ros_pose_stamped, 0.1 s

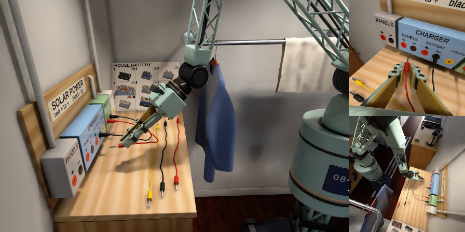R 293 -777 122, 48 -61 -63, -79 -61 -2, 14. Base. Camera 935 -405 541, -87 -26 -41, -28 96 -2
pose: {position: {x: 0.2926, y: -0.7771, z: 0.1215}, orientation: {x: 0.809, y: -0.404, z: 0.387, w: 0.182}}
gripper: {position: 0.0143}
base: {forward: 0.0000, left: 0.0000, turn_left: 0.000}

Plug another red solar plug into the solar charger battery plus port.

pose: {position: {x: 0.2778, y: -0.7960, z: 0.1244}, orientation: {x: 0.761, y: -0.490, z: 0.357, w: 0.231}}
gripper: {position: 0.0000}
base: {forward: 0.0000, left: -0.0001, turn_left: 0.000}
